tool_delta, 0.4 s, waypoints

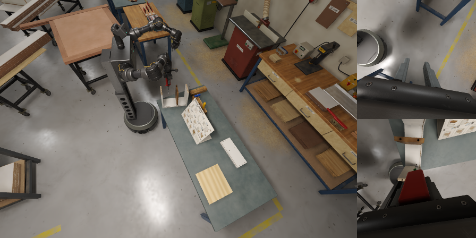R -64 1142 1048, -1 100 0, 42 1 -91, 42. L -20 1280 1720, -21 94 27, 79 0 62, 35. Base. Camera 1575, 3 88 48, 100 -4 0

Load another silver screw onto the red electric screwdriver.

R499499499500500500490 L501500500500499501500 B500500400
